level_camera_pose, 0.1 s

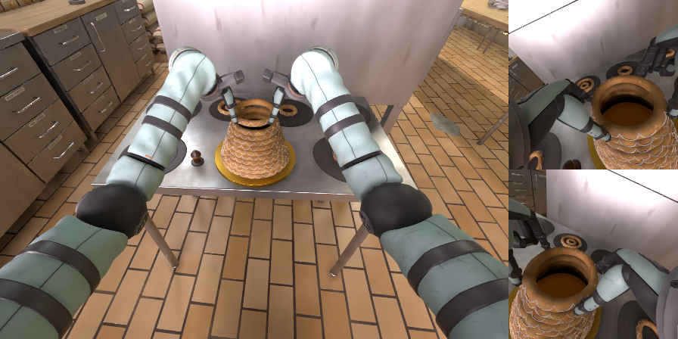R 47 334 543, -40 91 6, 13 -1 99, 51, tips 8 -4 104, 10 82 106, 6 38 53. L -50 336 542, 40 91 6, 13 1 -99, 42, tips 7 -2 106, 10 -77 107, 5 -38 53. Base. Head 0 33. Camera 517, 0 72 69, 100 0 0
R512584386460591506513499599051t500500500i500500500m500500500 L487584386540591506513501401042t500500500i500500500m500500500 B500500500 E500500

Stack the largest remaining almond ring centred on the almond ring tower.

R511585386459591506512499599036t506507502i503494501 L489585386540591506512501401041t506500500i503501501
